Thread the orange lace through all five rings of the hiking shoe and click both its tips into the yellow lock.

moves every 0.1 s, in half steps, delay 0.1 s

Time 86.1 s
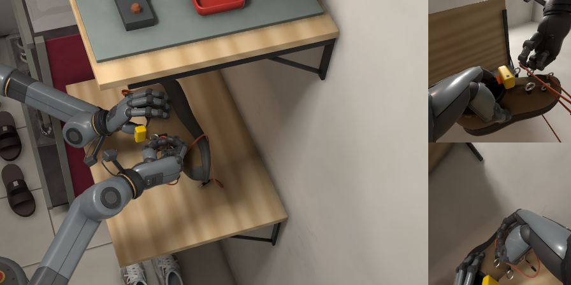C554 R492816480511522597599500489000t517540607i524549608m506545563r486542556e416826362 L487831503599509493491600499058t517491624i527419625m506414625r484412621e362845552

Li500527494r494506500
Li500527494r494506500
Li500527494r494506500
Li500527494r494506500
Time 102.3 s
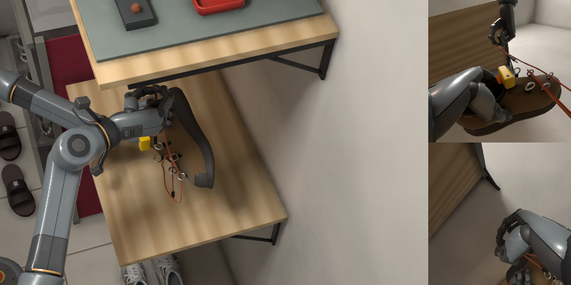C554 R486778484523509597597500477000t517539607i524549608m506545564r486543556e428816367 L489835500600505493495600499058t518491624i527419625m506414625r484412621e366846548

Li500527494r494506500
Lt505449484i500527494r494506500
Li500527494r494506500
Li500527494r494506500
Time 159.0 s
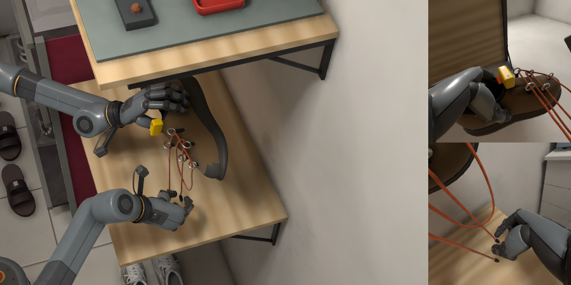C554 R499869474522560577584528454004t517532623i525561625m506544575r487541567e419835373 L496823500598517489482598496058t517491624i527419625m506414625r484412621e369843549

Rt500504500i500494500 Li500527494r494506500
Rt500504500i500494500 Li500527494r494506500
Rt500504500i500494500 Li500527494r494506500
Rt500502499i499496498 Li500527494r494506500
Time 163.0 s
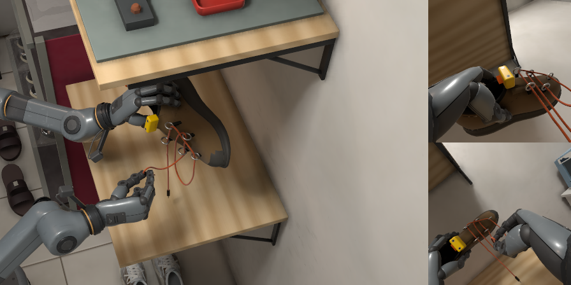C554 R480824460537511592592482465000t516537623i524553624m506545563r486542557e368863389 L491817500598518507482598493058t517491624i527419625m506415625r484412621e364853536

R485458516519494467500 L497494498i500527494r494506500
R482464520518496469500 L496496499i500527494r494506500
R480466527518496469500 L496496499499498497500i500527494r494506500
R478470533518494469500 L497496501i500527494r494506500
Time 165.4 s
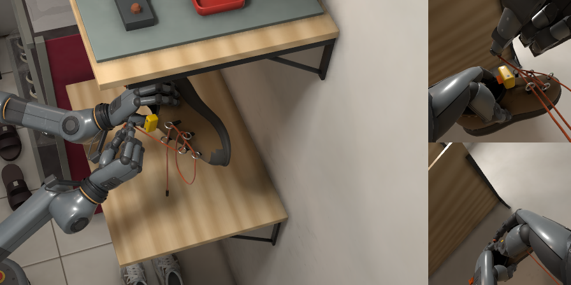C554 R471809477524470592578450463000t514538623i524553624m506545563r486542557e367865406 L491816500598518509482598492058t517491624i527419625m506415625r484412621e364853534

Li500527494r494506500
Li500527494r494506500
Li500527494r494506500
Li500527494r494506500
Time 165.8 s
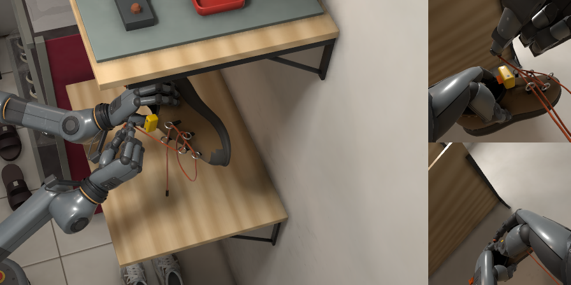C554 R471809477524470592578450463000t514538623i524553624m506545563r486542557e367865406 L491816500598518509482598492058t517491624i527419625m506415625r484412621e364853534

Li500527494r494506500
Li500527494r494506500
Li500527494r494506500
Li500527494r494506500
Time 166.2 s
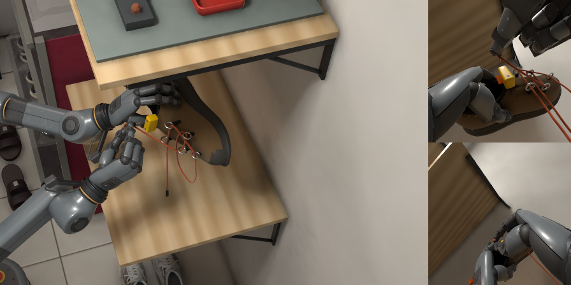C554 R471809477524470592578450463000t514538623i524553624m506545563r486542557e367865406 L491816499598518509482598492058t517491624i527419625m506415625r484412621e364853534

Li500527494r494506500
Li500527494r494506500
Li500527494r494506500
R500498500498498503500 Li500527494r494506500
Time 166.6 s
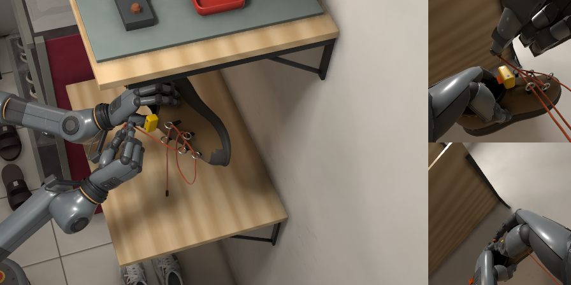C554 R471809477524470592578450463000t514538623i524553624m506545563r486542557e367865406 L491816500598518509482598492058t517491624i527419625m506415625r484412621e364853534

R503496499496496507500 Li500527494r494506500
R506494499492496512500 Li500527494r494506500
R508494498490496515500 Li500527494r494506500
R507496500491496513500 Li500527494r494506500
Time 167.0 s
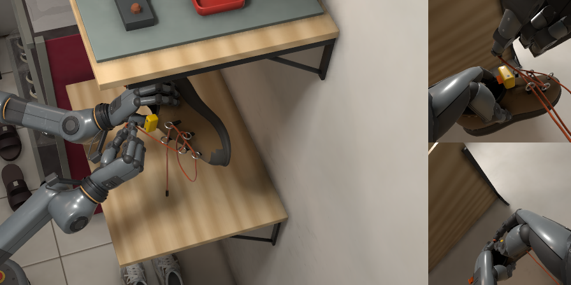C554 R473808477524477594583454468000t514538623i524553624m506545563r486542557e370865403 L491816499598518509482598492058t517491624i527419625m506415625r484412621e364853534

R504496501493496510500 Li500527494r494506500
R500498500496498507500 Li500527494r494506500
R498498499 Li500527494r494506500
Li500527494r494506500
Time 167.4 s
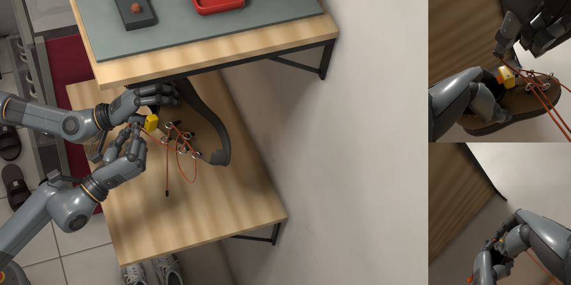C554 R473808477523481595586458471000t514538623i524553624m506545563r486542557e372865401 L491816499598518509482598492058t517491624i527419625m506415625r484412621e364853534

Li500527494r494506500
Li500527494r494506500
Li500527494r494506500
Li500527494r494506500
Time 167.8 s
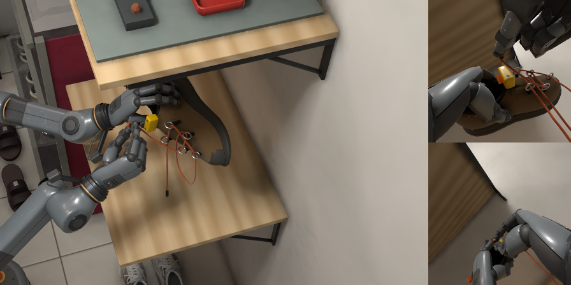C554 R473808477523481595586458471000t514538623i524553624m506545563r486542557e372865401 L491816500598518509482598492058t517491624i527419625m506415625r484412621e364853534

Li500527494r494506500
Li500527494r494506500
Li500527494r494506500
Li500527494r494506500
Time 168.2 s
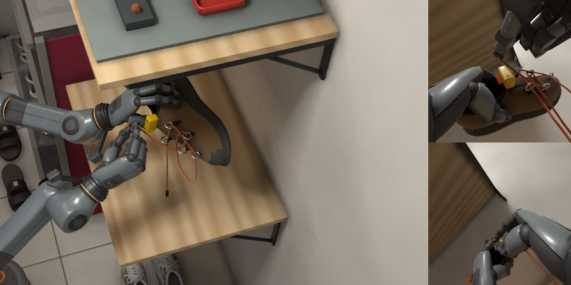C554 R473808477523481595586458471000t514538623i524553624m506545563r486542557e372865401 L491816500598518509482598492058t517491624i527419625m506415625r484412621e364853534

R502498501 Li500527494r494506500
R503498502 Li500527494r494506500
R505500503 Li500527494r494506500
R505500503 Li500527494r494506500
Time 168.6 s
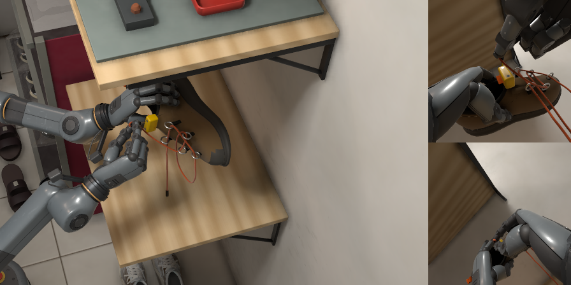C554 R474808478523481595586458471000t514538623i524553624m506545563r486542557e373865401 L491816499598518509482598492058t517491624i527419625m506415625r484412621e364853534

R505500503 Li500527494r494506500
R504500505 Li500527494r494506500
Li500527494r494506500
Li500527494r494506500
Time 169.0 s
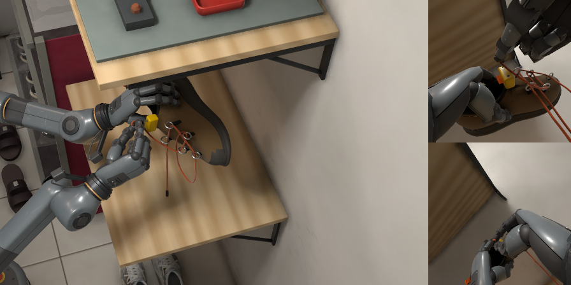C554 R475808479523481595586458471000t514538623i524553624m506545563r486542557e374865402 L491816500598519509482598492058t517491624i527419625m506415625r484412621e364853534

Li500527494r494506500
Li500527494r494506500
Li500527494r494506500
Li500527494r494506500
R500500500 Li500527494r494506500
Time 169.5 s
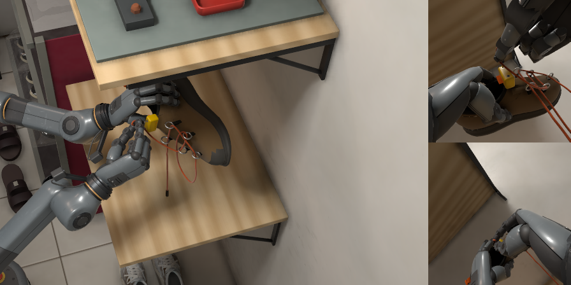C554 R475808479523481595586458471000t514538623i524553624m506545563r486542557e373865402 L491816500598518509482598492058t517491624i527419625m506415625r484412621e364853534

R504500501 Li500527494r494506500
R508500503 Li500527494r494506500
R509500504 Li500527494r494506500
R509500504 Li500527494r494506500
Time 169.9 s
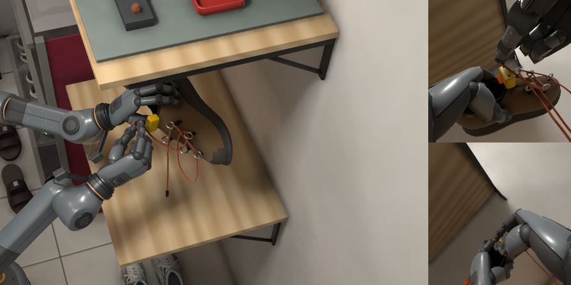C554 R477808479523481595586458471000t514538623i524553624m506545563r486542557e375865402 L491816500598519509482598492058t517491624i527419625m506415625r484412621e364853534

R509500504 Li500527494r494506500
R510502507500500500500 Li500527494r494506500
R510502507 Li500527494r494506500
R511502505 Li500527494r494506500
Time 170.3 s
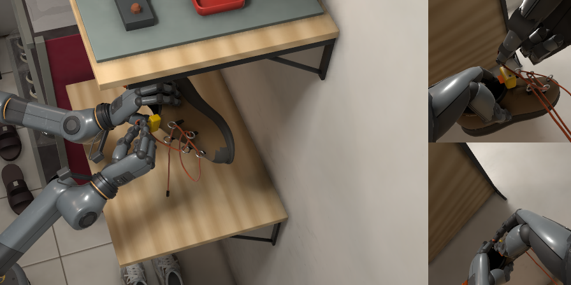C554 R479808480523481595586458471000t513537623i524552624m506545563r486542557e377865403 L492816500598519509482598492058t517491624i527419625m506414625r484412621e364853534

R507500504 Li500527494r494506500
Li500527494r494506500
Li500527494r494506500
Li500527494r494506500
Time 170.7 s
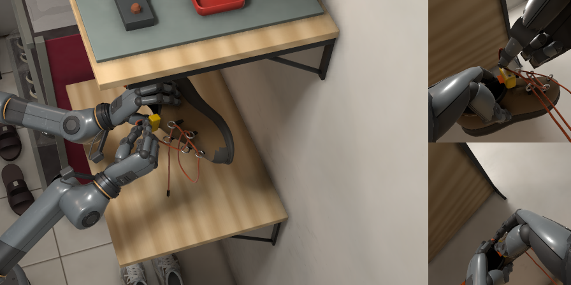C554 R480808480523481595586458471000t513537623i524551624m506545563r486542557e378865403 L492816500598519509482598492058t517491624i527419625m506414625r484412621e364853534

Li500527494r494506500
Li500527494r494506500
R497500501 Li500527494r494506500
R491498499 Li500527494r494506500
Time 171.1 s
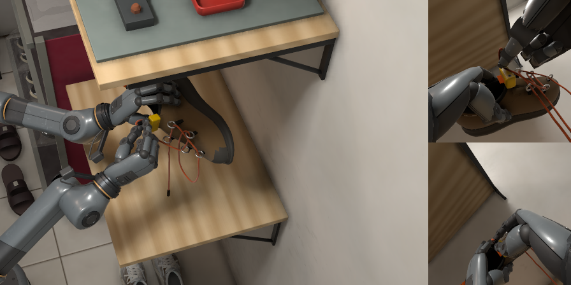C554 R479808480523481595586458471000t513537623i524551624m506545563r486542557e377865403 L492816500598519509482598492058t517491624i527419625m506414625r484412621e364853534

R488498497 Li500527494r494506500
R486498496 Li500527494r494506500
Li500527494r494506500
Li500527494r494506500
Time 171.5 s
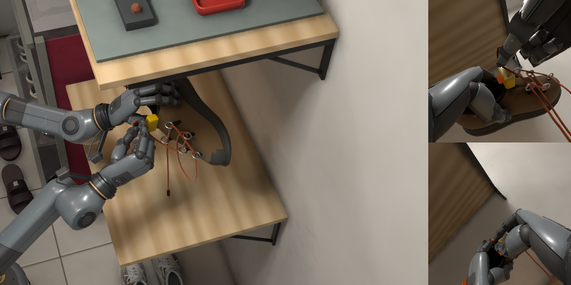C554 R477808479523481595586458471000t512537622i524551624m506545563r486542557e375865403 L491816499598518509482598492058t517491624i527419625m506414625r484412621e364853534

Li500527494r494506500
Li500527494r494506500
Li500527494r494506500
Li500527494r494506500
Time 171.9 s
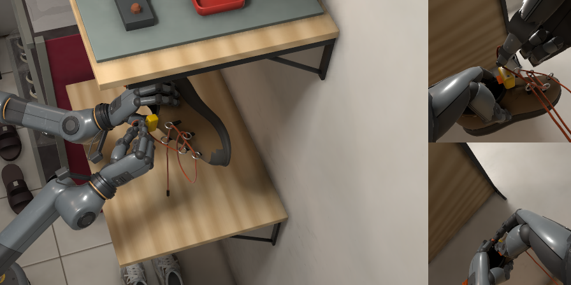C554 R477808479523481595586458471000t512537622i524551624m506545563r486542557e375865403 L491816499598518509482598492058t517491624i527419625m506414625r484412621e364853534

Li500527494r494506500
Li500527494r494506500
Li500527494r494506500
Li500527494r494506500
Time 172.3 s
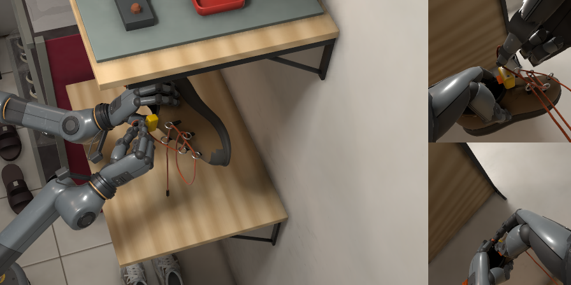C554 R477808479523481595586458471000t512537622i524551624m506545563r486542557e375865403 L491816500598518509482598492058t517491624i527419625m506414625r484412621e364853534

Li500527494r494506500
Li500527494r494506500
Li500527494r494506500
Li500527494r494506500
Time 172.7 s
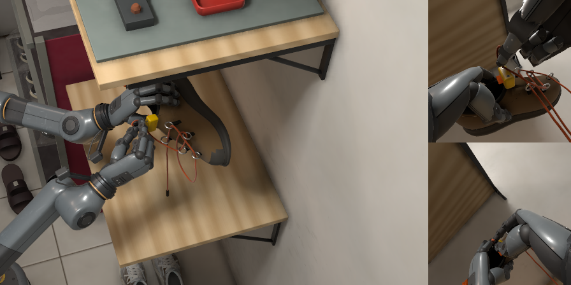C554 R477808479523481595586458471000t512537622i524551624m506545563r486542557e375865403 L491816500598518509482598492058t517491624i527419625m506414625r484412621e364853534

Li500527494r494506500
Li500527494r494506500
Li500527494r494506500
Li500527494r494506500
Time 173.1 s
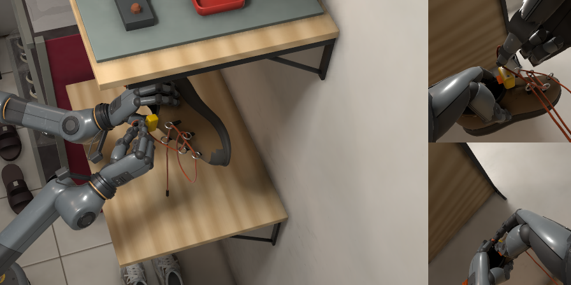C554 R477808479523481595586458471000t512537622i524551624m506545563r486542557e375865403 L491816500598518509482598492058t517491624i527419625m506414625r484412621e364853534

Li500527494r494506500
Li500527494r494506500
Li500527494r494506500
Li500527494r494506500
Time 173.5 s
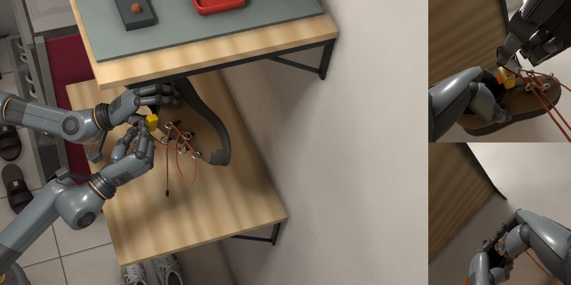C554 R477808479523481595586458471000t512537622i524551624m506545563r486542557e375865403 L491816500598518509482598492058t517491624i527419625m506414625r484412621e364853534

Rt506518494i498483492 Li500527494r494506500
R500500500t506519493 Li500527494r494506500
R502500501i499482491 Li500527494r494506500
R501500503 Li500527494r494506500
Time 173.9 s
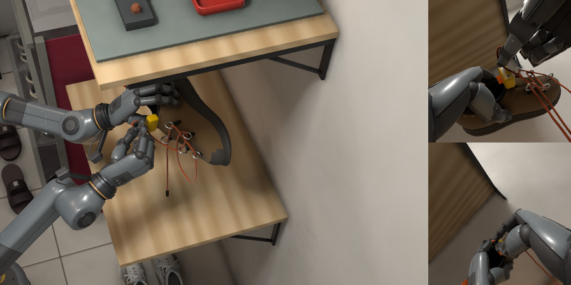C554 R478808480523481595586458471000t511538622i524550624m506545563r486542557e376865403 L491816500598518509482598492058t517491624i527419625m506414625r484412621e364853534

R501500503 Li500527494r494506500
Li500527494r494506500
R502498501 Li500527494r494506500
R502498501 Li500527494r494506500
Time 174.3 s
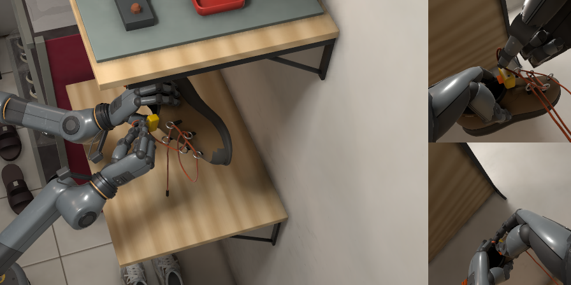C554 R478808480523481595586458471000t510538622i524550623m506545563r486542557e376865403 L491816500598519509482598492058t517491624i527419625m506414625r484412621e364853534

R503500502 Li500527494r494506500
R505500503 Li500527494r494506500
Li500527494r494506500
Li500527494r494506500
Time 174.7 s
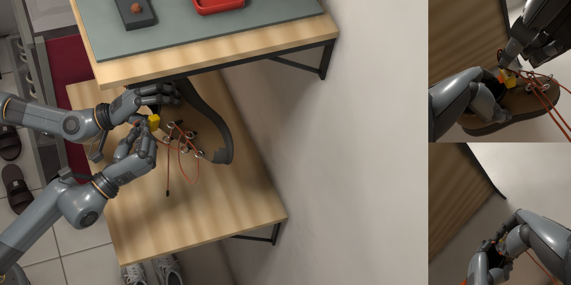C554 R479808480523481595586458471000t510538622i524549623m506545563r486542557e377865403 L491816500598519509482598492058t517491624i527419625m506414625r484412621e364853534

Li500527494r494506500
Li500527494r494506500
Li500527494r494506500
Li500527494r494506500
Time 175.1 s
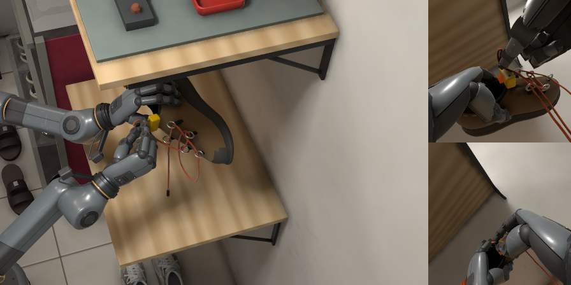C554 R479808480523481595586458471000t510538622i524549623m506545563r486542557e377865403 L491816500598519509482598492058t517491624i527419625m506414625r484412621e364853534

Li500527494r494506500
Li500527494r494506500
Li500527494r494506500
Li500527494r494506500
